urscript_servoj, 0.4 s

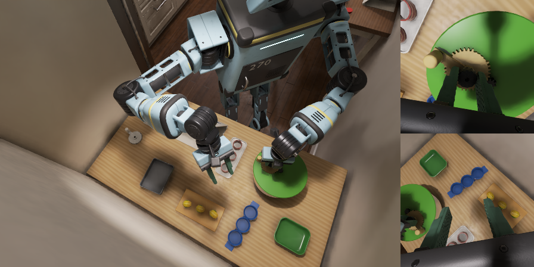R joints 89 76 -59 119 -101 80 33, 466 -370 348, 55 9 -83, 16 -99 -1, 50. L joints 95 -14 -93 58 86 -85 -134, 451 -141 155, 0 0 -100, 46 89 0, 26. Torso joints 503. Base. Camera 617 -449 1047, -41 8 -91, 34 94 -7
servoj([1.5571, 1.3292, -1.0256, 2.0850, -1.7603, 1.3983, 0.5780]) # right
rq_move(140) # right
servoj([1.6569, -0.2421, -1.6291, 1.0199, 1.5007, -1.4860, -2.3468]) # left
rq_move(195) # left
set_torso([0.503])
set_base([0.000, 0.000, 0.0000])

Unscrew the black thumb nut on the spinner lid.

servoj([1.5615, 1.3303, -1.0225, 2.0867, -1.7584, 1.4010, 0.5783]) # right
servoj([1.6671, -0.2470, -1.6353, 1.0121, 1.5135, -1.4883, -1.4894]) # left
rq_move(255) # left
set_base([0.000, 0.000, -0.0002])
